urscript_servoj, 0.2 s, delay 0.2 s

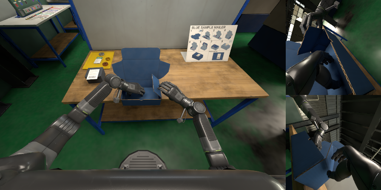R joints 3 19 -5 99 115 -44 -115, 481 -120 948, 76 53 -38, 0 58 81, 40, tips 15 19 125, 20 73 125, 4 75 125, -12 76 121, -27 77 109. L joints 41 23 -44 88 63 -66 -58, 503 50 868, 32 -2 -95, 0 100 -3, 71, tips 13 -3 124, 20 -89 126, 4 -90 125, -12 -91 122, -27 -93 108. Torso joints 344. Base. Head 0 52. Camera 68 0 1429, 61 0 -79, 0 -100 0
servoj([0.0489, 0.3243, -0.0855, 1.7263, 2.0065, -0.7616, -2.0042]) # right
rq_move(148) # right
set_thumb([0.015, 0.019, 0.125]) # right
set_index([0.020, 0.073, 0.125]) # right
set_middle([0.004, 0.075, 0.125]) # right
set_ring([-0.012, 0.076, 0.121]) # right
set_little([-0.027, 0.077, 0.109]) # right
servoj([0.7073, 0.4090, -0.7702, 1.5418, 1.1004, -1.1466, -1.0071]) # left
rq_move(66) # left
set_thumb([0.013, -0.003, 0.124]) # left
set_index([0.020, -0.089, 0.126]) # left
set_middle([0.004, -0.090, 0.125]) # left
set_ring([-0.012, -0.091, 0.122]) # left
set_little([-0.027, -0.093, 0.108]) # left
set_torso([0.344])
set_base([0.000, 0.000, 0.0000])
set_head([-0.0008, 0.9001])

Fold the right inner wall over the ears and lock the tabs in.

servoj([0.1995, 0.5020, -0.2976, 1.7734, 1.6974, -0.6766, -1.6980]) # right
rq_move(144) # right
set_thumb([0.015, 0.018, 0.124]) # right
set_index([0.021, 0.077, 0.126]) # right
set_middle([0.004, 0.076, 0.125]) # right
set_little([-0.027, 0.078, 0.109]) # right
servoj([0.7061, 0.4018, -0.7865, 1.5222, 1.0764, -1.1481, -1.0033]) # left
rq_move(64) # left
set_thumb([0.015, -0.004, 0.125]) # left
set_index([0.021, -0.090, 0.126]) # left
set_base([0.000, 0.000, 0.0005])
